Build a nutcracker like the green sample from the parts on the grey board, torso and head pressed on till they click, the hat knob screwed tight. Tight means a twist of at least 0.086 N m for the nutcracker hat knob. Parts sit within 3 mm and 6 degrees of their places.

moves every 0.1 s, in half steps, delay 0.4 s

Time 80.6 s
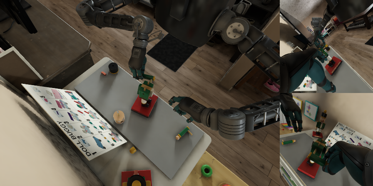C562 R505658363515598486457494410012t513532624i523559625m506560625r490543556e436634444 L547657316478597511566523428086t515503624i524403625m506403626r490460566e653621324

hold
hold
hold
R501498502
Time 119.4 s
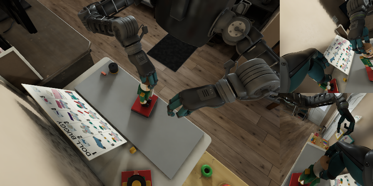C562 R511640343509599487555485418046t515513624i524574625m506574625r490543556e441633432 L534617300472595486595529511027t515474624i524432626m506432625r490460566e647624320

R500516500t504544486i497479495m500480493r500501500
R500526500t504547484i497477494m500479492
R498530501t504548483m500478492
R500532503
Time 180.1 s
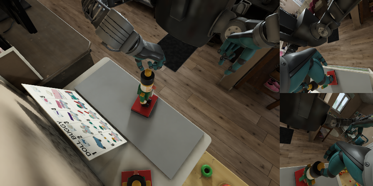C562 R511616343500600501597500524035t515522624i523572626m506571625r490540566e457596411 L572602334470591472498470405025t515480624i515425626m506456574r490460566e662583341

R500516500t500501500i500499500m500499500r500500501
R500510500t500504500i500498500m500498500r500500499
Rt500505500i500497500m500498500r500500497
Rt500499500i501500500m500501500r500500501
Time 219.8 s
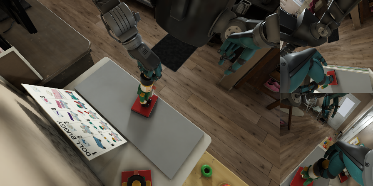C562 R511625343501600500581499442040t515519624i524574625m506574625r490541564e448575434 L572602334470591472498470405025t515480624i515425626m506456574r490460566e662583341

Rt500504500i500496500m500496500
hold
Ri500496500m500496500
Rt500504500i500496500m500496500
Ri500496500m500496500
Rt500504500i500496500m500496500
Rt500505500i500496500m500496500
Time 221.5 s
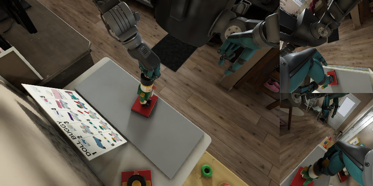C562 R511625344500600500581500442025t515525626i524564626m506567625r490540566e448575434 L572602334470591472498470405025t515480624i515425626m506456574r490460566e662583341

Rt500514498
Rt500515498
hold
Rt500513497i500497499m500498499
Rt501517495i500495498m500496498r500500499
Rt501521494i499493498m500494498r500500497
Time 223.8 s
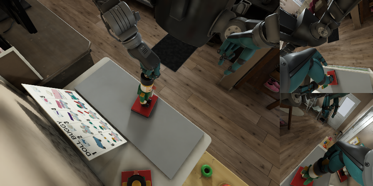C562 R511625344500600500581500442017t515532626i524563625m506566625r490542556e448575435 L572602334470591472498470405025t515480624i515425626m506456574r490460566e662583341

hold
hold
hold
hold
hold
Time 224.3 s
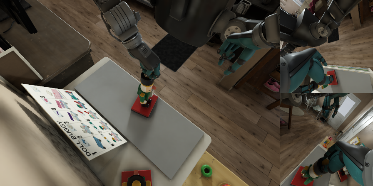C562 R511625344500600500581500442017t516532626i524563625m507565624r490542556e448574435 L572602334470591472498470405025t515480624i515425626m506456574r490460566e662583341

R502534499t501513497i499496499m500497499
R503526498t501500500i500499500m500499500
R502518496t500498500i500502500m500502500
R500512497t500496500i500504500m500504500
R502506499t499487499i500511500m500511500r500499502
R502502499t498486499i500511500m500508501r500499505
Rt498487498i499505500m500502501r500499505
Rt498494499r500499506
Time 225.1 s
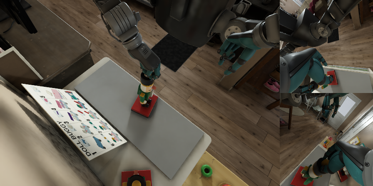C562 R511625343500600500581500442021t517529626i524564625m507566624r490542556e448574434 L572602334470591472498470405025t515480624i515425626m506456574r490460566e662583341

Rt500502500r500499505
Rt500505501
R500500500r500500502
Rm500501500
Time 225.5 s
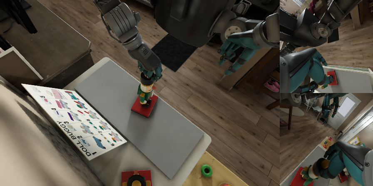C562 R511626343501600500581500442043t515516624i524574625m507574625r490541561e448575434 L573602334470591472498470405025t515480624i515425626m506456574r490460566e662583341

R498496501t500495500i500506500m500507500
R498478504498502501500t500484500i500516500m500516500
R497458509496506501500
R495438518494510502500e504464537
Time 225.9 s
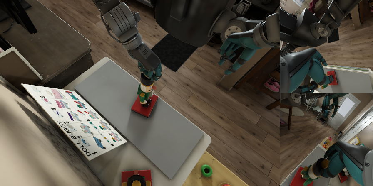C562 R511625343501600500581499442038t515520625i523573625m507573626r490540566e448575434 L572602334470591472498470405025t515480624i515425626m506456574r490460566e662583341

R490428531491514501500e502458555
R482430551484518499500m500501500e489462586
R476442570479524498500
R471468588479526498500
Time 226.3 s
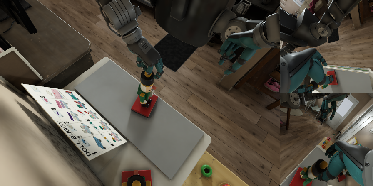C562 R511619345500600498580498440067t515506625i523588626m507588626r490540566e448573436 L572602334470591472498470405025t515480624i515425626m506456574r490460566e662583341

R468498598484526499500
R468522598489526498500e487514631
R470534589491526497500e496522620
R476534570492524496500
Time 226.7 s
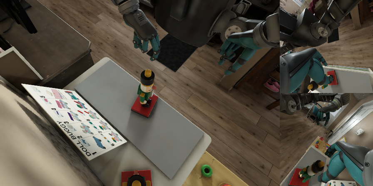C562 R507605356499599485569490429070t515504625i523589625m507589626r490540566e446565454 L572602334470591472498470405025t515480624i515425626m506456574r490460566e662583341

R484526550492520496500
R490516531493516497500
R494508516494512499500
R497504507497508500500
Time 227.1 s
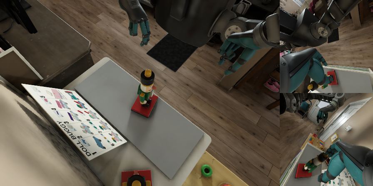C562 R500610376497597476554481418070t515504625i523589625m507589626r490540566e443568482 L572602334470591472498470405025t515480624i515425626m506456574r490460566e662583341

hold
hold
hold
hold
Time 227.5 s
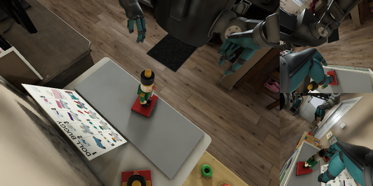C562 R498613382496596471545476414070t515504625i523589625m507589626r490540566e443573494 L572602334470591472498470405025t515480624i515425626m506456574r490460566e662583341

hold
hold
hold
hold
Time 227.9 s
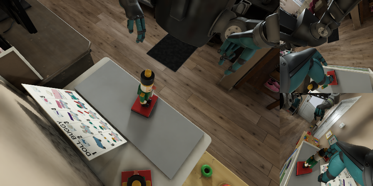C562 R498613382496596472544476413070t515504625i523589625m507589626r490540566e443573494 L572602334470591472498470405025t515480624i515425626m506456574r490460566e662583341

hold
hold
hold
hold
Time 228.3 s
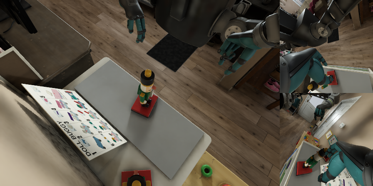C562 R498613382496596472544476413070t515504625i523589625m507589626r490540566e443573494 L572602334470591472498470405025t515480624i515425626m506456574r490460566e662583341

done
